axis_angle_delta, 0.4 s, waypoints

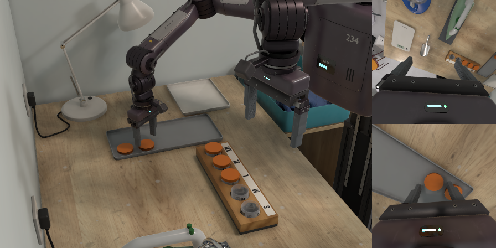R 441 -489 841, 0 0 -100, 96 29 0, 68. L 558 179 1269, 0 0 -100, 0 -100 0, 110. Base. Camera 1148 722 1774, -49 -68 -53, -81 59 -1

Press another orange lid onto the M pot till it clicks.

right position: 0.0 0.1 -0.4; rotation: -0.10 0.00 0.99 0.2
left position: 0.0 0.0 0.0; rotation: -0.76 -0.62 0.18 0.1
base: 0.0 0.0 0.0
